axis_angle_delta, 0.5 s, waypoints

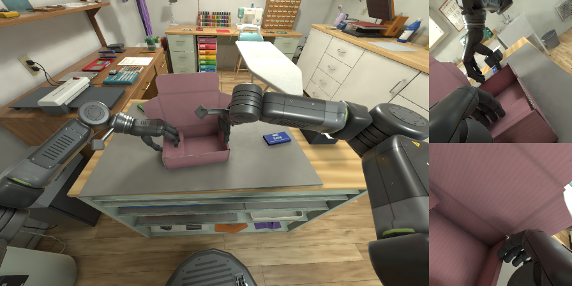R 528 -118 93, 0 0 -100, 100 0 0, 54, tips 16 14 124, 21 83 126, 4 82 125, -13 83 122, -28 85 110. L 518 91 68, 1 -35 -94, -2 94 -35, 42, tips 15 -21 124, 21 -77 125, 4 -79 125, -12 -77 122, -27 -79 109. Base. Head -9 39. Camera 155 -13 468, 66 -12 -74, -16 -99 3

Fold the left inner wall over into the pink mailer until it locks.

right position: -0.1 -0.1 -0.5; rotation: -0.32 -0.49 0.81 0.3; gripper: 5.9; thumb: -0.1 -0.6 0.0; index: 0.0 0.0 0.0; middle: 0.0 0.0 0.0; ring: 0.1 0.0 0.0; little: 0.0 0.0 0.0
left position: 0.0 0.3 -1.5; rotation: 1.00 0.00 0.00 13.2; gripper: 3.0; thumb: 0.0 -0.6 0.0; index: 0.0 0.7 0.0; middle: 0.0 0.7 0.0; ring: 0.0 0.7 0.0; little: 0.0 0.8 0.0
base: 0.0 0.0 0.0
